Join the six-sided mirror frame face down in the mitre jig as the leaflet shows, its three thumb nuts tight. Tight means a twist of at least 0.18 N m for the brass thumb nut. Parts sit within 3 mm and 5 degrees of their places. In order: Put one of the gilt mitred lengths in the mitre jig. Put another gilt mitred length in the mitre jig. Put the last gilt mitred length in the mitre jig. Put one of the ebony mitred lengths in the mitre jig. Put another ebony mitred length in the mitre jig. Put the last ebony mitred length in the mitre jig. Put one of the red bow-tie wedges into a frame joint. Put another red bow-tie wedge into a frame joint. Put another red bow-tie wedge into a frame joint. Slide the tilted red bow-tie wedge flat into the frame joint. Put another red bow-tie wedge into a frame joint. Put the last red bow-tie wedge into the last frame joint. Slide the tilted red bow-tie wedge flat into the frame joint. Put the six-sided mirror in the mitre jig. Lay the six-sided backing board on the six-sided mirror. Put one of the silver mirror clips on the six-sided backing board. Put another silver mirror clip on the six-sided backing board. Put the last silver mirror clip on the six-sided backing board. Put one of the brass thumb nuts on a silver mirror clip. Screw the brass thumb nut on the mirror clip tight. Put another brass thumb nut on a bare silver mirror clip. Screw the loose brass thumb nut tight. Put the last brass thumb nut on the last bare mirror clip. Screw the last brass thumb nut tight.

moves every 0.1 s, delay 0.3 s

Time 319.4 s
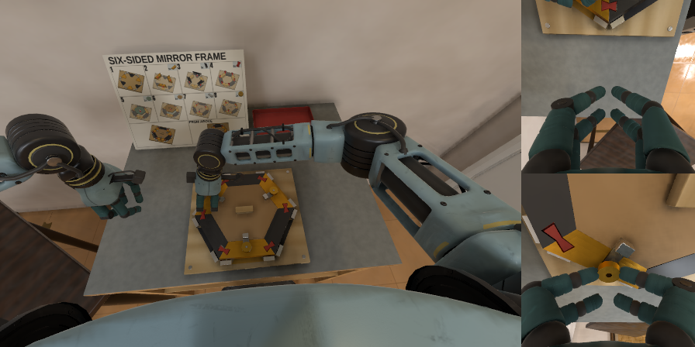C558 R458635311473596498506499400019t518483609i519519609m481514606r481485606e547567303 L420609294500600500510500400007t519512631i519489631m481488631r481511631e371544236 E495558

R509500509501570501500e487508495
R510500506501562501500e485507495
R509500504500551500500t500502499i500495497m500501500
R506499502500533500500t500501500i500498499m500501500
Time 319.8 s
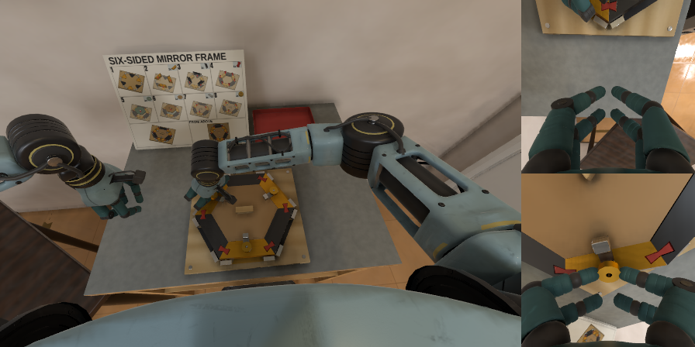C558 R460635316480596519431499428019t518483609i519519609m481514607r481485606e547567303 L420610294500600500510500400007t519512631i519489631m481488631r481511631e372544236 E495558

Rt500499500i500501500r500499500
Rt500497500i500503500m500503500r500497500
Rt500495499i500505500m500505500r500494500
Rt500494500i500505500m500507501r500494502
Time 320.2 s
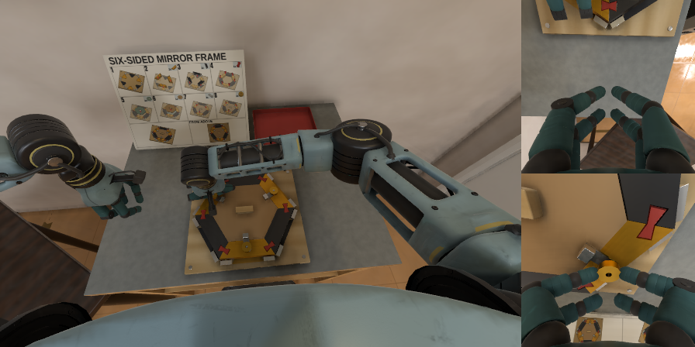C558 R462635317492596527403499475020t519483609i519519609m481515607r481485606e543569302 L420610294500600500510500400007t519512631i519489631m481488631r481511631e372544237 E495558

Rt500496500i500503500m500506502r500495502
Ri500500499r500496503
Ri500499500
R501499499r500498501
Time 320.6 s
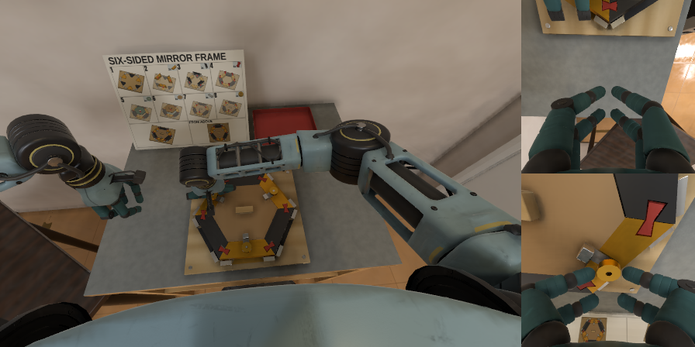C558 R462635318493596527403499477031t518477609i519524610m481520607r481480607e542569301 L421610294500600500510500400007t519512631i519489631m481488631r481511631e372544236 E495558

R501498500
R501497500
R501495499500498500500t500501500
R499494497500488499500t500502499i500497498m500497499r500503498
R497494496499474499500t500503500i500497499m500498500r500502500
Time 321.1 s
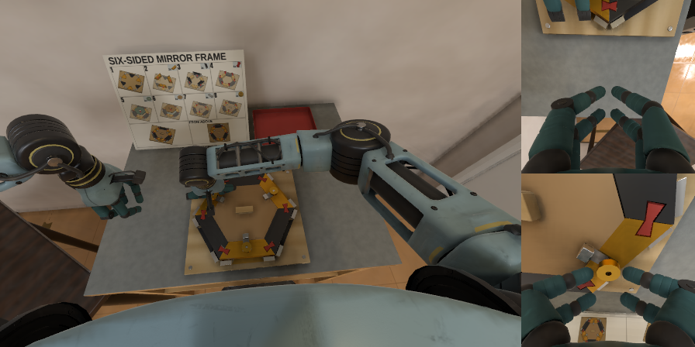C558 R462635318493596527403499477031t518476609i519524609m481523609r481477609e542569301 L420610294500600500510500400007t519512631i519489631m481488631r481511631e372544236 E495558

R495496494498458498500t500501499m500498499r500503499
R494498493497446498500t500499501i500500501m500501501r500499501
R494499492498439498500t500501500i500498500m500498500r500502500
R494500491498436498500t500501501i500500501m500500501r500500501
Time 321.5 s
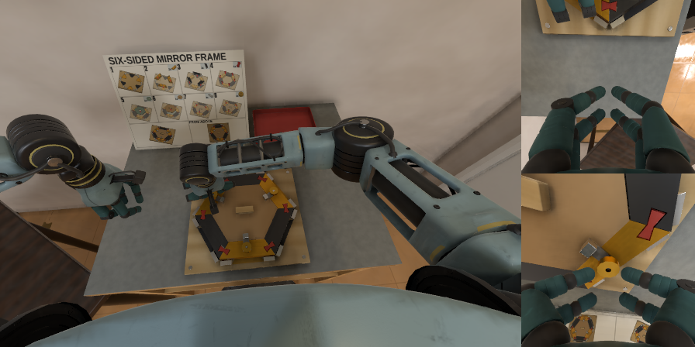C558 R462633317489596525409500460027t518478608i519522608m481521608r481478608e543568302 L421610294500600500510500400007t519512631i519489631m481488631r481511631e372544236 E495558

R496500489499435498500
R498500489499434498500e498495501
R501499489500434497500e495496500
R502499489500435497500e490496499
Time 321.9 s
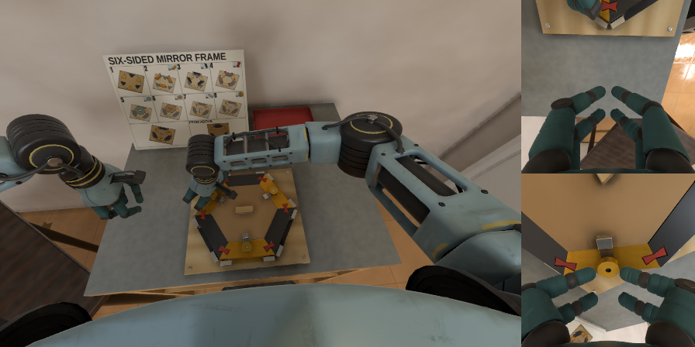C558 R459633314480597510457501410025t518479609i519521609m481520609r481479609e545566303 L420610294500600500510500400007t519512631i519489631m481488631r481511631e371544236 E495558

R504499488501435497500e488497498
R506500489501436498500e487497498
R507500491502443498500
R507500494502454498500
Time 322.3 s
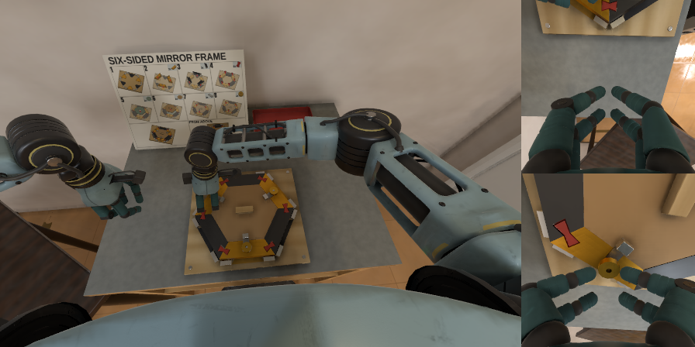C558 R459633310482598494532500405025t519479609i519521609m481521609r481479609e544565303 L420610294500600500510500400007t519512631i519489631m481488631r481511631e371544236 E495558

R505499496501470499500
hold
hold
hold
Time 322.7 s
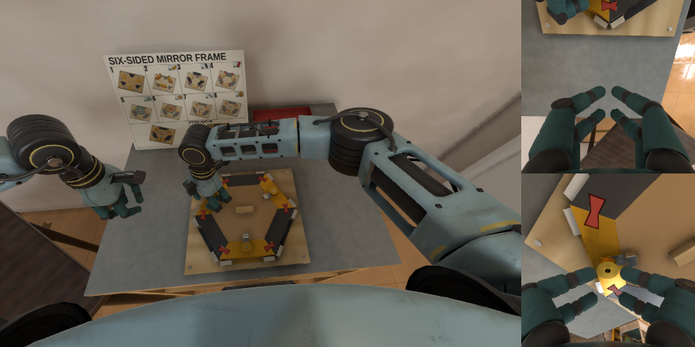C558 R461634307491599487582500443025t518479609i519521609m481521609r481479609e541564303 L421610294500600500510500400007t519512631i519489631m481488631r481511631e372544236 E495558

hold
R501502499t500505500i500495500m500495500r500505500
R501504499501500500500
R501505499t500505500i500495500m500495500r500505500
R501503500501503500500t500501498i500497498m500498498r500502498
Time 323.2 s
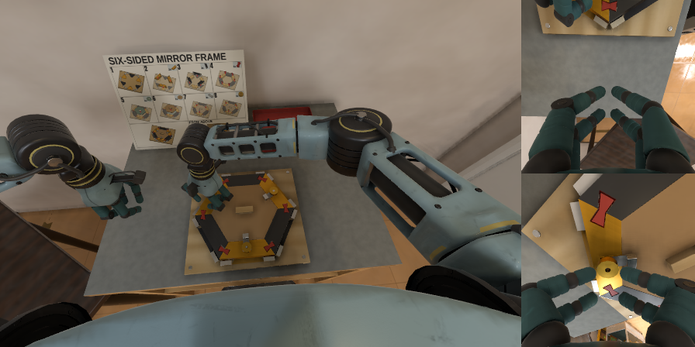C558 R461633307492599486587500450025t518479609i519521609m481521609r481479609e540564302 L421610294500600500510500400007t519512631i519489631m481488631r481511631e372544236 E495558

R500503501500515500500t500502498i500496497m500498498r500503498
R498503503500529500500r500502498
R496502505500547500500e504501501
R495501508500560500500i500497499e504500501
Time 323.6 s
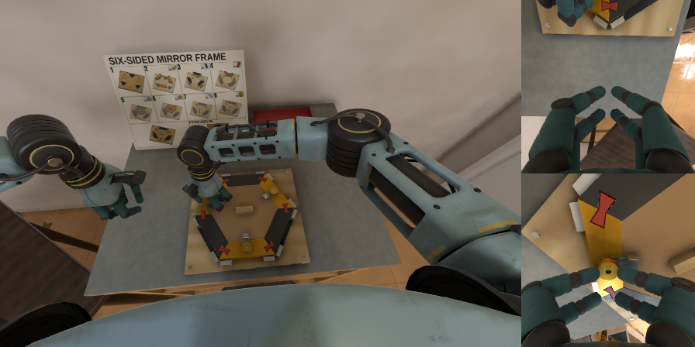C558 R461635307492599487586500448018t518483609i519518609m481516608r481484608e539564303 L420610294500600500510500400007t519512631i519489631m481488631r481511631e372544236 E495558

R496501510500568501500t500501500e504500501
R498501511500571501500e504502500
R501502511500572501500e502502500
R503502512500573501500e500503499
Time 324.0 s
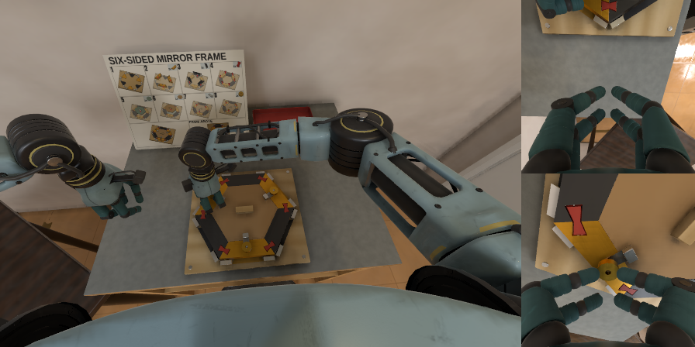C558 R459635309487599494546500411018t518483608i519517608m481515607r481485607e541564303 L421610294500600500510500400007t519512631i519489631m481488631r481511631e372544237 E495558

R506502511500573501500e498503499
R508502510500573501500
R510502508500572501500
R511502506500572500500
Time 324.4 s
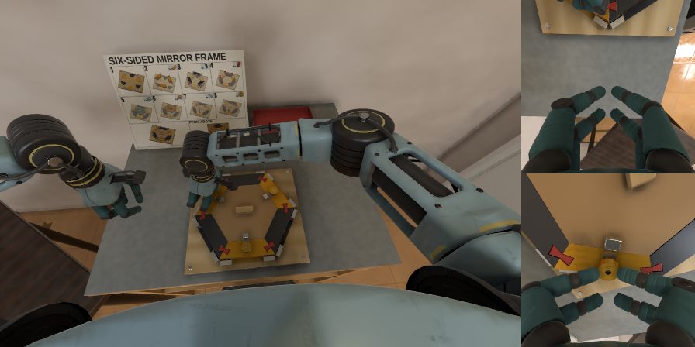C558 R459635314486599506464501407018t518483608i519517608m481515607r481486607e541565303 L420610294500600500510500400007t519512631i519489631m481488631r481511631e372544237 E495558

R513501504501572500500
R513502502501573500500e492507495
R513502499501573500500e492507495
R513502497501573500500
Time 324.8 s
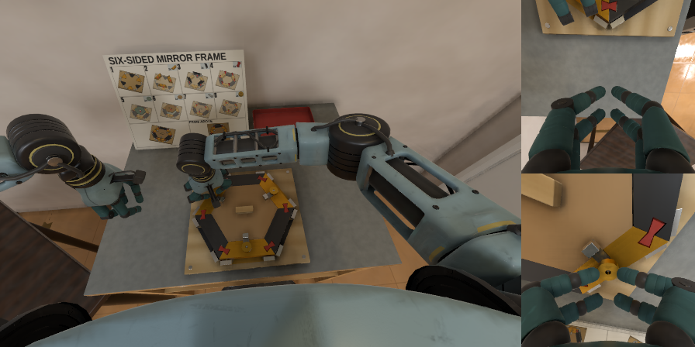C558 R462635317495599514406500465018t518483608i519517608m481515607r481486607e540566302 L420610294500600500510500400007t519512631i519489631m481488631r481511631e372544236 E495558

R512502494501572500500
R511502492501572500500
R509502490501572500500
R507502489500573499500e494511493
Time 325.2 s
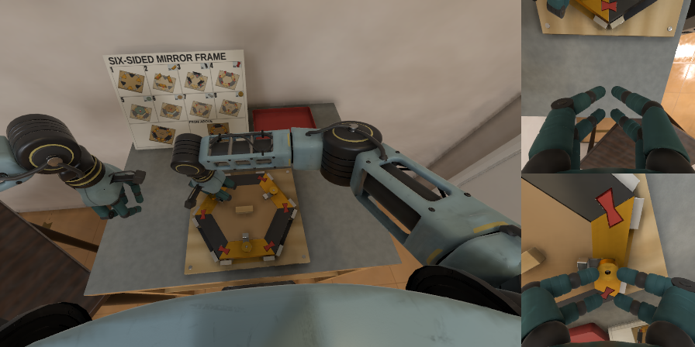C558 R466635316507599514412500547018t518483608i519517608m481515607r481486607e538569301 L420610294500600500510500400007t519512631i519489631m481488631r481511631e371544237 E495558

R504502488500573499500
R502502487500571499500
R500502489500563499500
R500502491500552499500i500498500
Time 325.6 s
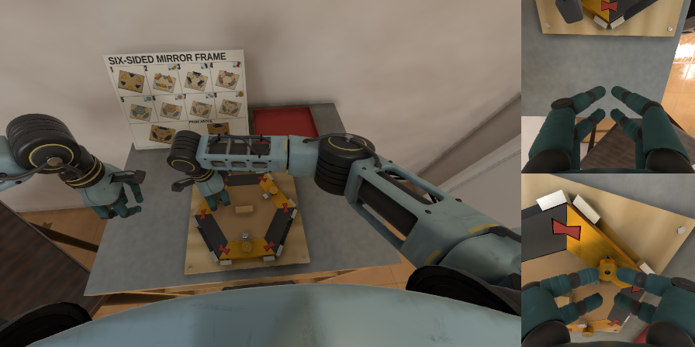C558 R469635313515599504477500597018t518483608i519517608m481515607r481486607e536573298 L420609294500600500510500400007t519512631i519489631m481488631r481511631e371544237 E495558

R500501494500534499500t500501500i500499500
Rt500499500i500501500m500501500r500499500
R501500498t500497500i500503500m500503500r500497500
R502498499500499500500
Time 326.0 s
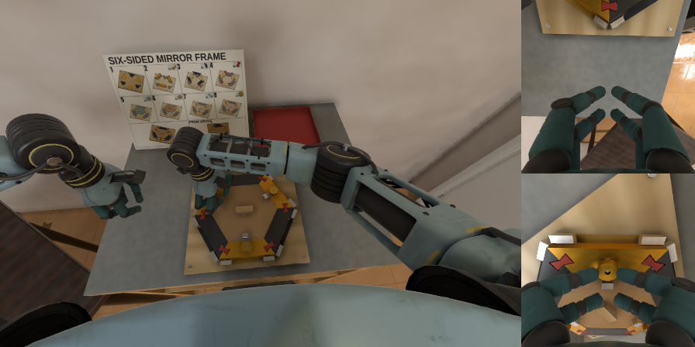C558 R468635309514599493545500589018t518483608i519517608m481515607r481486607e535577296 L420609294500600500510500400007t519512631i519489631m481488631r481511631e371544237 E495558

R503497501500486500500
R503496504501471500500
R503497507501453500500m500503501r500497501e499486506
R502498509500440500500t500500501i500501501e500484507
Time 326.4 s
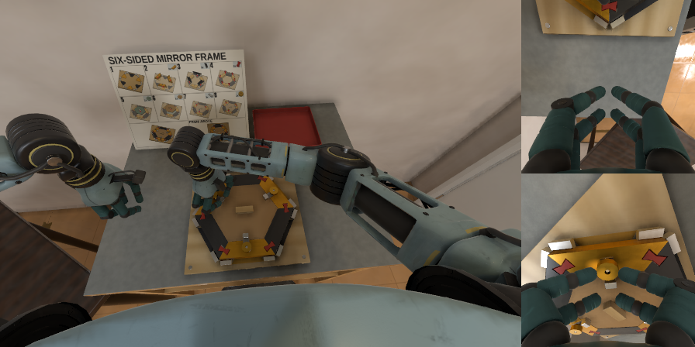C558 R468634309513599492551500586023t518480608i519519608m481517607r481483607e536578295 L421609294500600500510500400007t519512631i519489631m481488631r481511631e372544236 E495558

R501499511500432500500m500503502r500497502e501484508
R499499511500429500500e502487507
R497499510500428500500t500499500e503487507
R494499509500428500500e504486507
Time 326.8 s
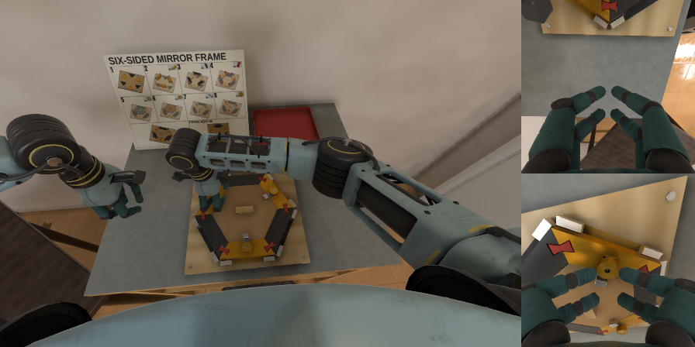C558 R469634312516599501498499600024t518480608i519520608m481519608r481481608e536575297 L421610294500600500510500400007t519512631i519489631m481488631r481511631e372544236 E495558

R492499507500428500500r500499500
R491499505500428500500
R490499502500428499500
R489499500500428500500
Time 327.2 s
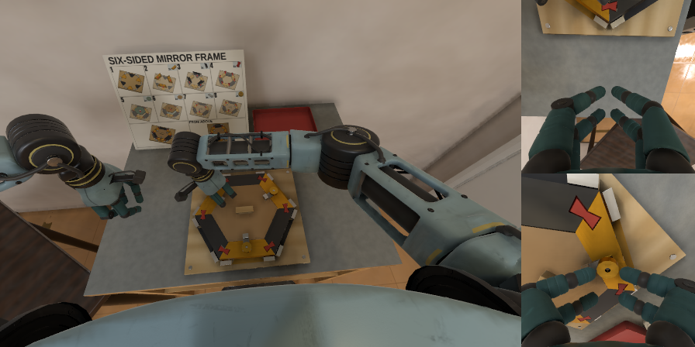C558 R467634316510599512424500565025t518479609i519520609m481521609r481480609e537570300 L421610294500600500510500400007t519512631i519489631m481488631r481511631e372544236 E495558

R489499497500428500500e506491504
R490499495500428500500e506491504
R491499493500428500500e505493503
R493500491500428500500e504494503
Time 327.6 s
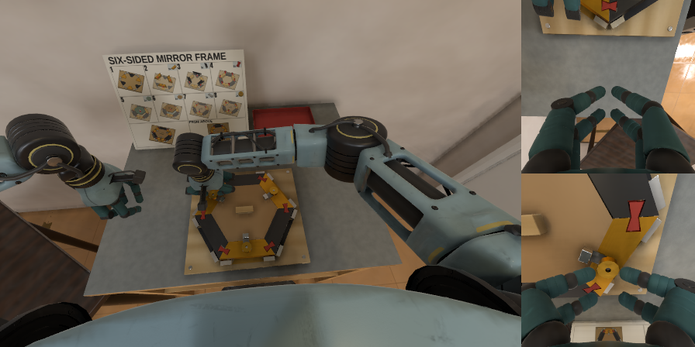C558 R463634317498599515401500485025t518479609i519520609m481521609r481479609e539567301 L421609294500600500510500400007t519512631i519489631m481488631r481511631e372544236 E495558

R495500490500428500500
R497499488500427501500
R499499488500427501500
R502499487500428500500
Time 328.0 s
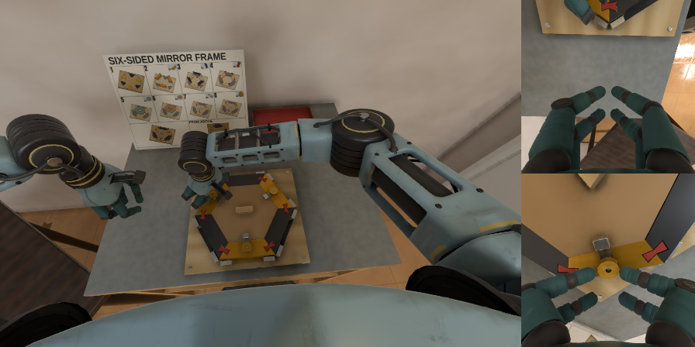C558 R459634314488599509446501416026t518479609i519520609m481521609r481479609e541564303 L420609294500600500510500400007t519512631i519489631m481488631r481511631e372544236 E495558

R504499488500428500500
R506499488500429500500e492497499
R507499491500437500500
R507500493500449500500
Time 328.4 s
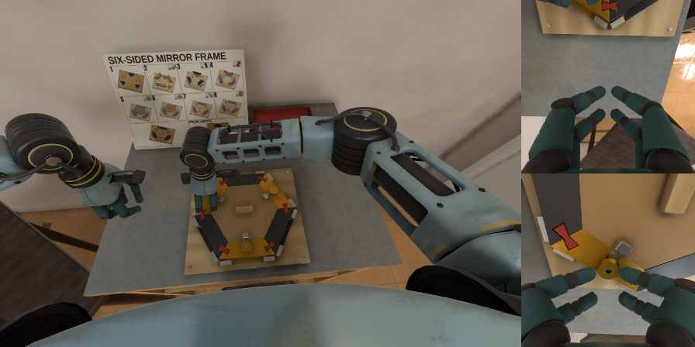C558 R459633310486599496529500404026t518479609i519520609m481521609r481479609e542564303 L420609294500600500510500400007t519512631i519489631m481488631r481511631e371544236 E495558

R506500496500467500500
hold
R502499498
hold
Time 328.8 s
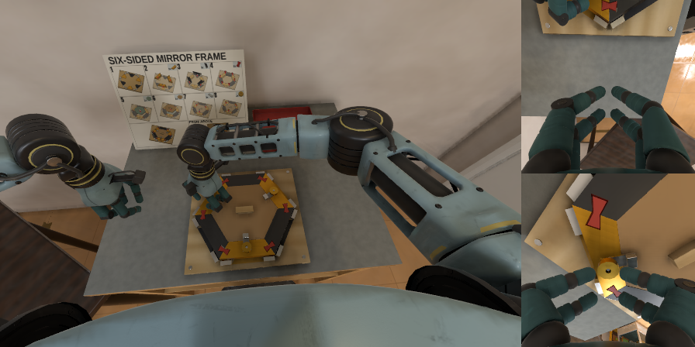C558 R461634307492599488584500446026t518479609i519520609m481521609r481479609e540563303 L421609294500600500510500400007t519512631i519489631m481488631r481511631e372544236 E495558

hold
hold
R501502500t500505500i500495500m500495500r500505500
R501504500
R501504499m500495500r500505500
